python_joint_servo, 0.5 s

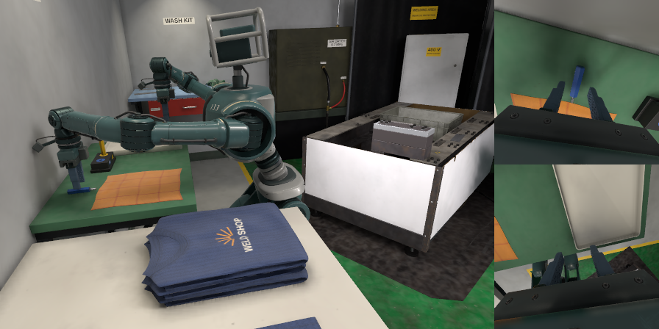R joints 113 64 -77 128 -60 110 -109, 299 -241 149, 0 -2 -100, -1 -100 2, 50. L joints 99 18 -94 61 -82 92 -136, 579 112 38, 0 0 -100, 1 -100 0, 44. Torso joints 261. Base. Camera 228 1164 455, -17 -91 -36, -98 20 -4
right.servo_j([1.975, 1.109, -1.348, 2.235, -1.047, 1.915, -1.898])
right.gripper.move(0.050)
left.servo_j([1.725, 0.309, -1.649, 1.070, -1.426, 1.611, -2.369])
left.gripper.move(0.044)
torso.move(0.261)
base.move(0.000, 0.000, 0.000)

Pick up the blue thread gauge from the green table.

left.servo_j([1.701, 0.311, -1.657, 1.076, -1.442, 1.584, -2.368])
left.gripper.move(0.030)
